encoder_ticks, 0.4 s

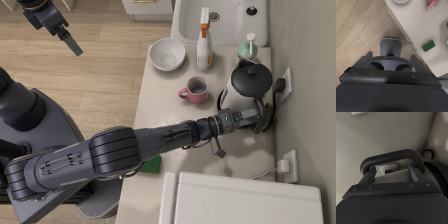R joints 20 54 -4 87 1 -59 78, 698 -454 126, 91 -42 0, 3 7 -100, 92. L joints -49 23 -7 74 -12 97 43, 378 1 368, 0 0 -100, 0 -100 0, 110. Torso joints 548. Camera 392 -547 840, 12 37 -92, 79 -60 -14
2281,2660,2006,3037,2065,1378,2939,92,1489,2312,1973,2889,1910,3148,2535,110,548

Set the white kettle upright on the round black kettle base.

2281,2665,2006,3038,2060,1365,2939,110,1489,2312,1973,2889,1910,3149,2535,110,548
